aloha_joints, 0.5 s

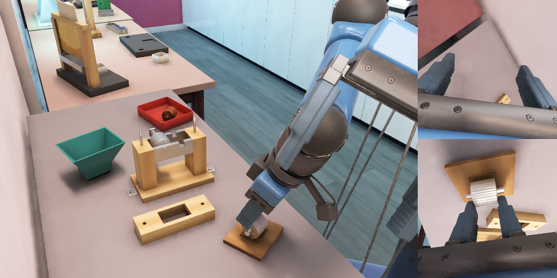R joints -50 21 59 -25 -84 103, 445 74 54, 28 -32 -91, 76 66 0, 33. L joints 17 -2 135 0 -98 -137, 472 339 321, 56 18 -81, 75 -53 40, 94. Torso joints 830. Base. Camera 631 536 504, -20 -84 -51, -97 24 -1
[0.305, -0.034, 2.363, 0.000, -1.702, -2.392, 1.00, -0.873, 0.369, 1.022, -0.433, -1.473, 1.791, 0.35, 0.830, 0.000, 0.000, 0.000]

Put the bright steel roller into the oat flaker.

[0.303, -0.036, 2.366, -0.001, -1.703, -2.391, 1.00, -0.848, 0.284, 1.292, -0.447, -1.588, 1.620, 0.00, 0.830, 0.000, 0.000, 0.000]
